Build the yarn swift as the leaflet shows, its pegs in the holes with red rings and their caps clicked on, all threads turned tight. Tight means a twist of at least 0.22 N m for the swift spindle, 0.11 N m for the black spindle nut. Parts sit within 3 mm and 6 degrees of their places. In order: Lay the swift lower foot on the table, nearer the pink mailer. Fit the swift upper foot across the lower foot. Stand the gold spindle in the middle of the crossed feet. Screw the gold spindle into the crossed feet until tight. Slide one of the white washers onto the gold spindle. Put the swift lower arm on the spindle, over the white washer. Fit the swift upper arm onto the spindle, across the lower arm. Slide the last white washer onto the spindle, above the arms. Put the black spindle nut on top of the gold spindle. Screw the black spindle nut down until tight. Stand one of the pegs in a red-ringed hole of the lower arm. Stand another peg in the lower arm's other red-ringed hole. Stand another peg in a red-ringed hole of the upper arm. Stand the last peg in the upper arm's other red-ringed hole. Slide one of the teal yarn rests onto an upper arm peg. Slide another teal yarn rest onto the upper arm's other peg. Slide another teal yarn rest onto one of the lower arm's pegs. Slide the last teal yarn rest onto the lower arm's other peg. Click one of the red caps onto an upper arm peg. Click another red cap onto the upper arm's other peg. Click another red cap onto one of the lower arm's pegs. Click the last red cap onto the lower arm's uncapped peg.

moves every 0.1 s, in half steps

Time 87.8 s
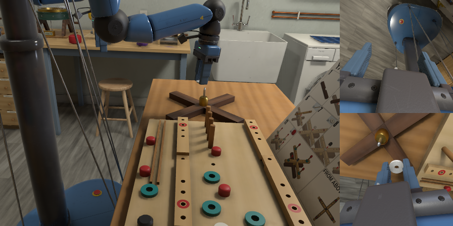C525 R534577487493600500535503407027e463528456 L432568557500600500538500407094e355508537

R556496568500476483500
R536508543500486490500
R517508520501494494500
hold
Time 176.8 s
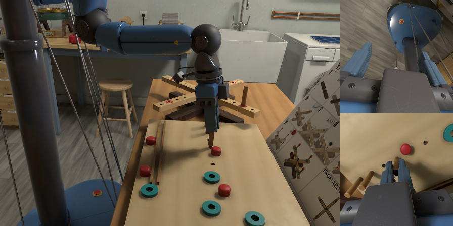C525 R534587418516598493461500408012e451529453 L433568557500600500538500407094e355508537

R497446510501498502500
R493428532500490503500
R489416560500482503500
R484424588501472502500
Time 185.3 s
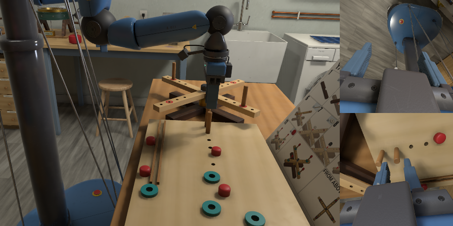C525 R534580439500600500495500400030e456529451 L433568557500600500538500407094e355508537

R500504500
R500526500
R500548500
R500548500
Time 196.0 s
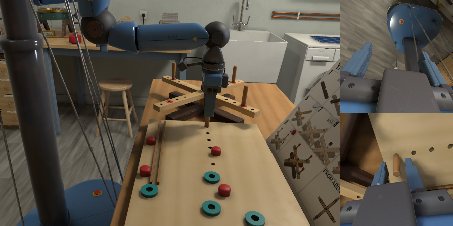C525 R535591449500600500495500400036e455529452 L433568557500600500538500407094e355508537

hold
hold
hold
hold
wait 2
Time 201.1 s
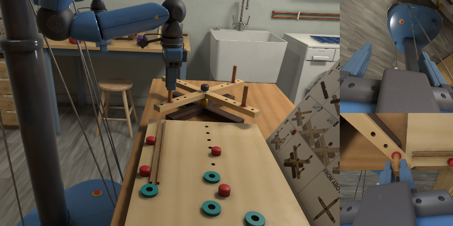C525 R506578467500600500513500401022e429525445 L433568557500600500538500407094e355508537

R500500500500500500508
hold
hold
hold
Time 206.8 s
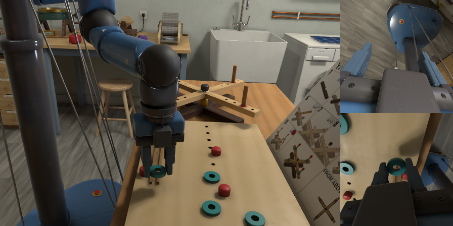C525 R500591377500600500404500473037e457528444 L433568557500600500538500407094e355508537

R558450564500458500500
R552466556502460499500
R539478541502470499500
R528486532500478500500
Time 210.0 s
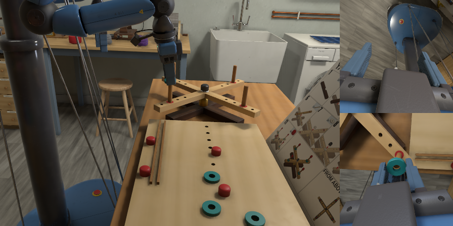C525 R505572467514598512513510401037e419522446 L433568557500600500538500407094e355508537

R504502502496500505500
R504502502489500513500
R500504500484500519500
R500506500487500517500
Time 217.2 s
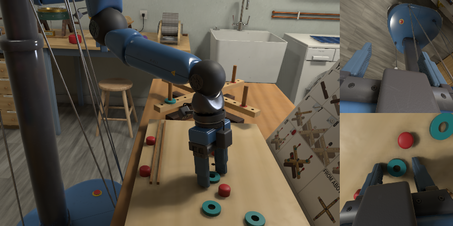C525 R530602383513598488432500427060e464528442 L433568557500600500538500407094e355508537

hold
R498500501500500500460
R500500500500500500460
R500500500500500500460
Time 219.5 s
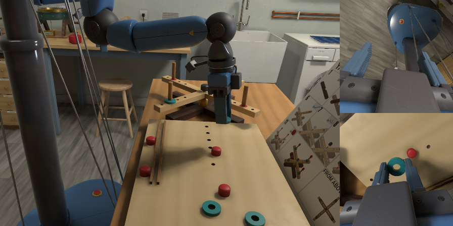C525 R541581423513599493461499408034e458529450 L433568557500600500538500407094e355508537

R539472622503470500500
R539470622503470500500
R539470622503468500500
R541470623503468500500
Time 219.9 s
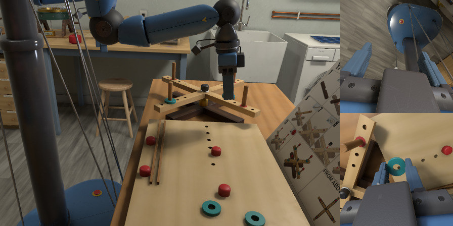C525 R548575446514599496480499402034e462528452 L433568557500600500538500407094e355508537

R540472621503470500500
R539472622502470499500
R539470622502468499500
R539470622502468499500
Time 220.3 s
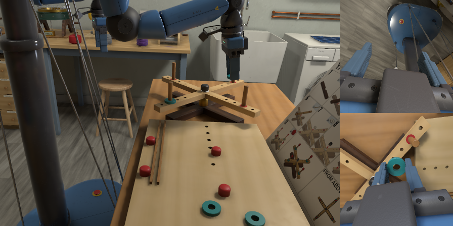C525 R558568476515599500506499400034e473526457 L433568557500600500538500407094e355508537

R539470622502470499500
R539470622503470498500
R539472622503470498500
R538480618502470499500
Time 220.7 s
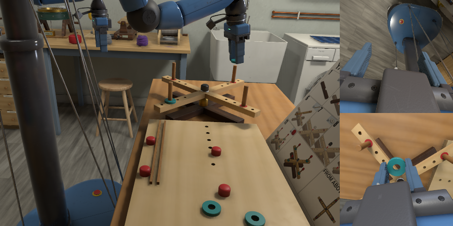C525 R566562503515599505529500404034e486521468 L433568557500600500538500407094e355508537

R535486610500472497500
R526500585500478497500
R517512552500486497500
R508510521502494499500
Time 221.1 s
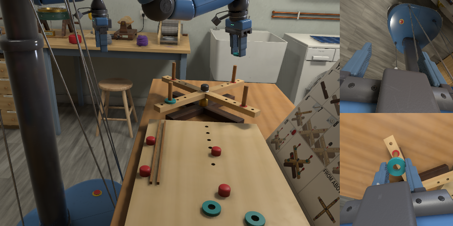C525 R572562523515599507545499411034e495514477 L433568558500600500538500407094e355508537

R502502506
hold
hold
R496514498495500506500
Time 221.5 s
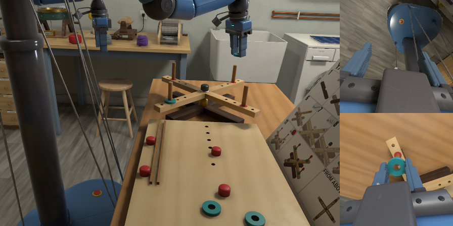C525 R572562523515598508546500411034e495514478 L433568557500600500538500407094e355508537

R492526496489500513500
R493528497488500514500
R496526498489500513500
R496522498493500510500
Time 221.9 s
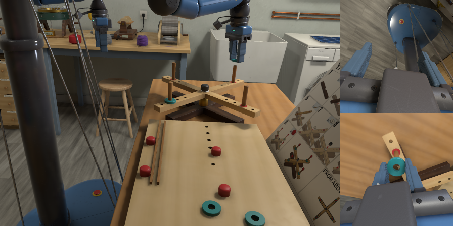C525 R571568523506600499546497411034e499510481 L433568558500600500538500407094e355508537

R497518500493500507500
R500512500
R499506498
R498502497502500499500
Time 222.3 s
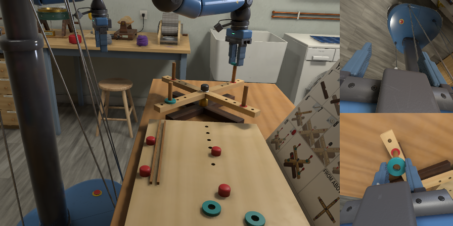C525 R570571523502600496546496411034e501509482 L433568557500600500538500407094e355508537

R497502495505500497500
R498504497511500487500
R497504500516500481500
R497504500514500482500
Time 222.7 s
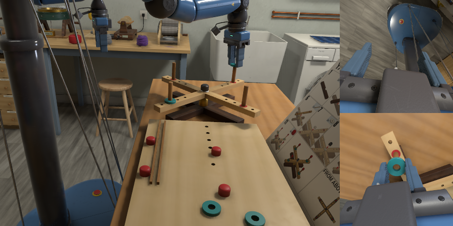C525 R570572522511599504546499411034e495514478 L433568557500600500538500407094e355508537

R500506500509500489500
R503504500504500495500
hold
hold
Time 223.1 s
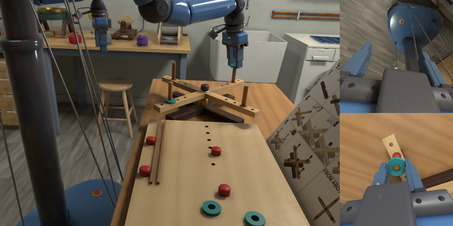C525 R570573522516598508546500411034e492516476 L433568557500600500538500407094e355508537

hold
R498518501
R498534501
R500540500
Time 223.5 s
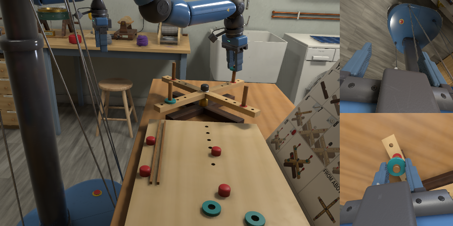C525 R570577522516598508546500411034e492516476 L433568557500600500538500407094e355508537

R500540500
R500542500
R500540500
R500530500
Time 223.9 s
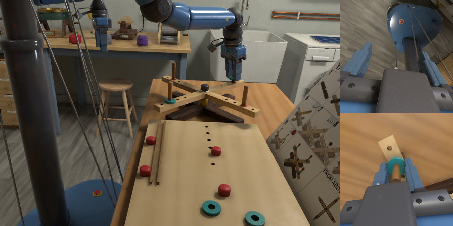C525 R570585522516598508546500411034e493515477 L433568557500600500538500407094e355508537

R500520500
R500516500
R500512500
R499502498
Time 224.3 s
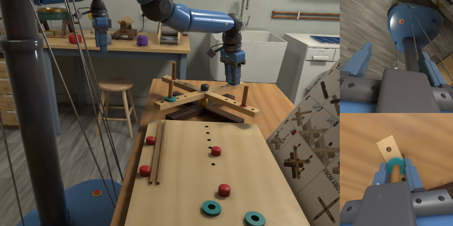C525 R570590522516598508546500411034e494515477 L433568557500600500538500407094e355508537

R499492498
R499492498
R499494498500500500520
hold
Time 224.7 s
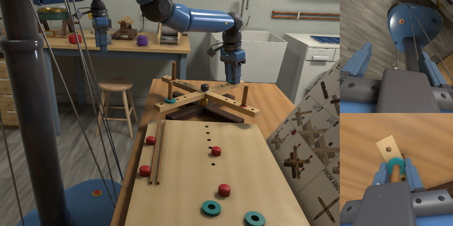C525 R570589522516598508546500411034e493515477 L433568557500600500538500407094e355508537

hold
hold
hold
hold
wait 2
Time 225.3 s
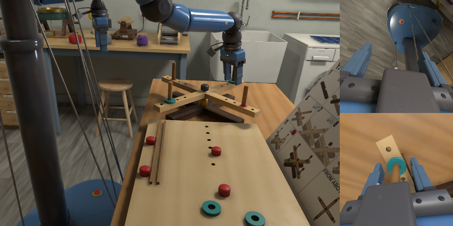C525 R570589522516598508546500411054e493515477 L433568557500600500538500407094e355508537

R490480490501506504500
R479462478501516509500
R467462467503526515500
R460468458504532519500
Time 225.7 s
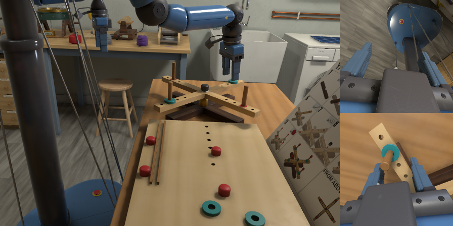C525 R564582516509599508532505405054e490518473 L433568557500600500538500407094e355508537

R464476460503530515500
R470484462501524512500
R468490442499526513500
R462490416499530513500
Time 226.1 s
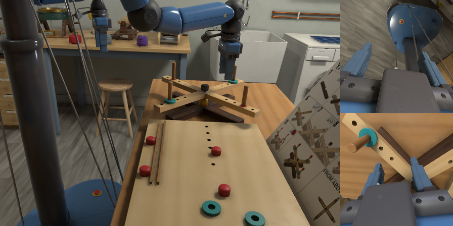C525 R558578507502600508513508401054e485521468 L433568557500600500538500407094e355508537

R461494395500532510500
R462498382500530507500
R465502380499528506500
R468506380498526504500
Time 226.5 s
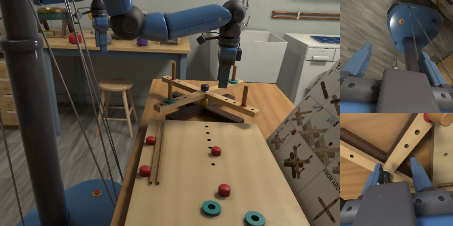C525 R549578479498600508487508401054e474526457 L433568557500600500538500407094e355508537

R473508379498524504500
R474510378498522504500
R476512377498520501500
R476510377497520500500
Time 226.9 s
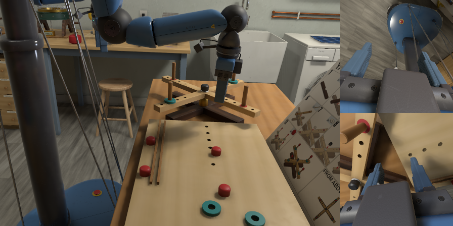C525 R544580455497600509472508404054e466528452 L433568557500600500538500407094e355508537

R476512377497520500500
R477512376497520500500
R477512376497520500500
R477512376496522501500
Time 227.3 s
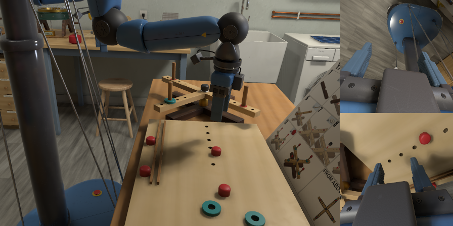C525 R538582424499600508455507411054e464528448 L433568557500600500538500407094e355508537

R475514375496522501500
R476514374496522501500
R476512374496524501500
R476512374494524502500
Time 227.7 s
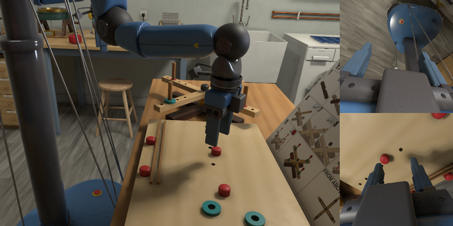C525 R533585397499600507440505420054e468527441 L433568557500600500538500407094e355508537

R476514374493524500500
R476514374493524500500
R477514379493524500500
R477512386493524500500
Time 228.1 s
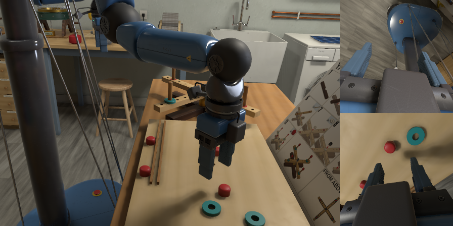C525 R528588373500600503427502431054e474523430 L433568557500600500538500407094e355508537

R482510410494520502500
R489506437496512501500
R496502466497506500500
hold
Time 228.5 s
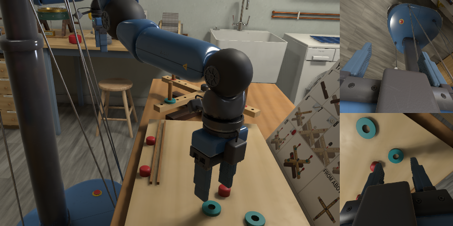C525 R525590358500600501420500440054e477520421 L433568557500600500538500407094e355508537

hold
hold
hold
hold
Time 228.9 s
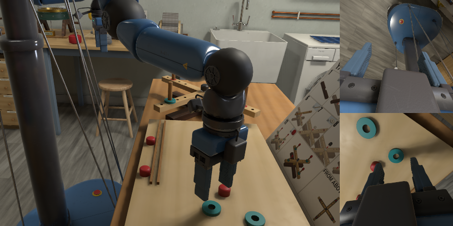C525 R525590359500600500420500440054e477520421 L433568557500600500538500407094e355508537

R502532499
R503560500
R501558502
R500540500
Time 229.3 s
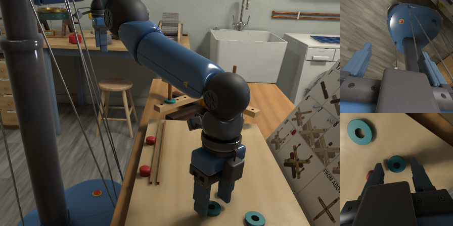C525 R526600359500600501420500440054e479518419 L433568557500600500538500407094e355508537

R500522500
hold
R500500500499500498460
R500500500499500498460
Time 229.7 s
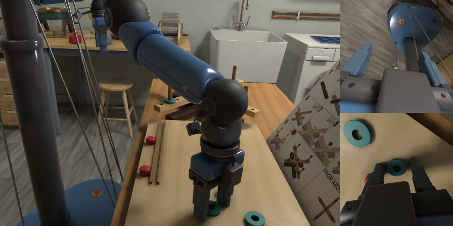C525 R526602359500600500420500440054e479518418 L433568557500600500538500407094e355508537

R500500500500500500460
hold
hold
hold
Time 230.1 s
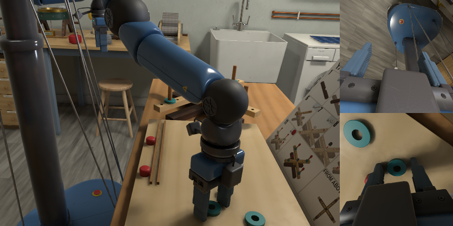C525 R526602359500600500420500440052e479518418 L433568557500600500538500407094e355508537

hold
R500500500500500500460
R500500500500500500490
R500500500500500500490
R500500500500500500490
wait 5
R504474509500498500500
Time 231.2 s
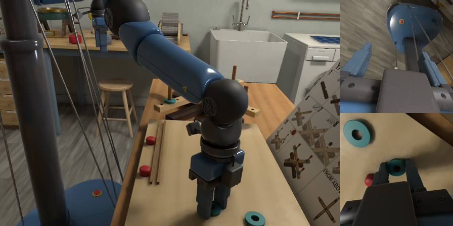C525 R526602359500600500420500440035e479518418 L433568557500600500538500407094e355508537

R510446525500494500500
R522436555500486500500
R536436585500480500500
R543444602500476500500
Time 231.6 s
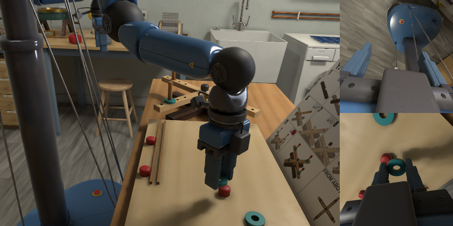C525 R529591367500600500425500434035e475523428 L433568557500600500538500407094e355508537

R545452608501474502500
R548458611501474502500
R548462611503472500500
R548464611502472499500
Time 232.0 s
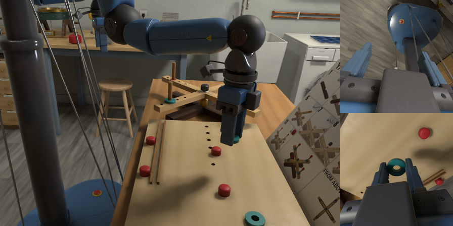C525 R541579394500600499442499419035e474525438 L433568557500600500538500407094e355508537

R548464611502474499500
R549464613503474500500
R549464613501472502500
R550464612500472500500
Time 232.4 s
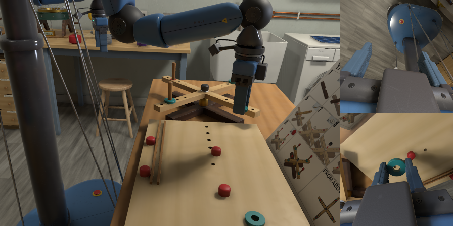C525 R551572419500600499459499409035e476525444 L433568557500600500538500407094e355508537

R550464612502472499500
R549464613503472500500
R548466611501474502500
R548472608500474500500
